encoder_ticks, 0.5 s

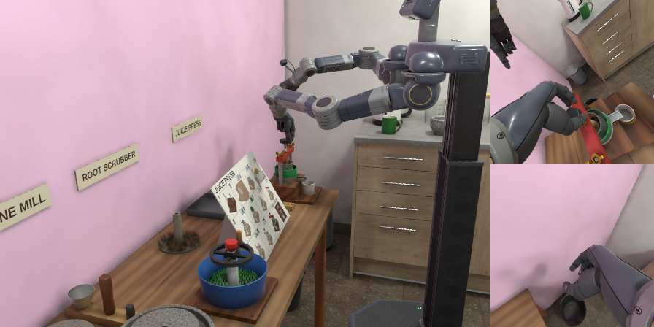R joints 68 100 -94 90 56 -63 116, 598 -437 369, 52 17 -84, 31 -95 0, 14, tips 15 26 124, 15 68 125, 6 43 74, -10 40 66, -21 39 60. L joints -16 77 -63 32 94 -74 -63, 522 -189 249, -1 -2 -100, 23 97 -2, 30, tips 30 -28 123, 25 -73 126, 6 -75 125, -10 -41 62, -21 -40 56. Torso joints 686. Base. Camera 400 1637 725, 16 -94 -30, -99 -16 -4
2827,3183,981,3073,2682,1328,3371,14,15,26,124,15,68,125,6,43,74,-10,40,66,-21,39,60,1862,2925,1333,2410,3118,1207,1332,30,30,-28,123,25,-73,126,6,-75,125,-10,-41,62,-21,-40,56,686,0,0,2048

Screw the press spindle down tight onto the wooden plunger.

2831,3184,983,3077,2682,1327,3372,14,15,26,124,14,68,125,6,44,74,-10,40,66,-21,39,60,1863,2933,1332,2407,3112,1201,1334,64,14,-7,124,25,-85,125,7,-86,125,-10,-41,64,-21,-39,59,686,0,0,2048
